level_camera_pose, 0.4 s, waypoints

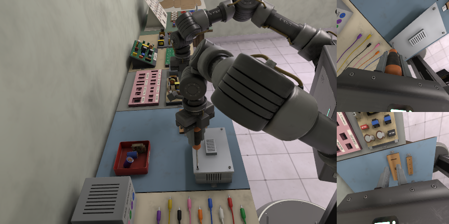R 14 611 1013, -1 100 0, 100 1 -4, 20. L 34 561 578, 0 100 0, 82 0 57, 29. Camera 782, -6 61 79, 100 10 0
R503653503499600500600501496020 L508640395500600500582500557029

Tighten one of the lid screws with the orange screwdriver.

R504653503 L509640395500600500500500600000
